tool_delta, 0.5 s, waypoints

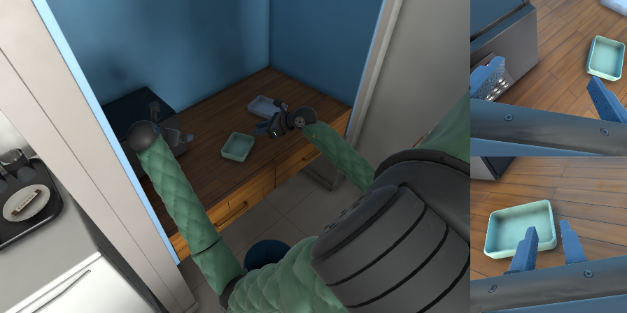R 32 771 871, -79 49 36, 41 0 91, 30. L -257 644 727, 12 65 75, 96 10 -25, 110. Camera 1519, -5 73 68, 100 7 0

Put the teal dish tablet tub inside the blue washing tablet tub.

R482502561500502500500 L500500500500500500500
